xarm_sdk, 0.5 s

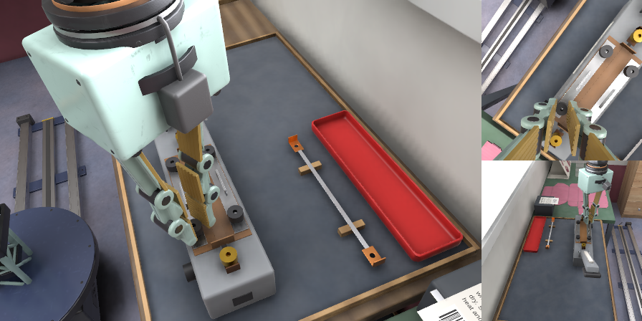R 557 -507 890, 0 0 -100, 87 49 0, 18. Camera 562 -781 1245, 16 67 -72, 94 -34 -11
arm.set_servo_cartesian([557.3, -507.2, 889.5, -179.8, 0.1, 119.6])
arm.set_gripper_position(89)

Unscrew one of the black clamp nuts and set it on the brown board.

arm.set_servo_cartesian([556.8, -506.6, 889.5, -179.8, 0.1, 113.9])
arm.set_gripper_position(134)
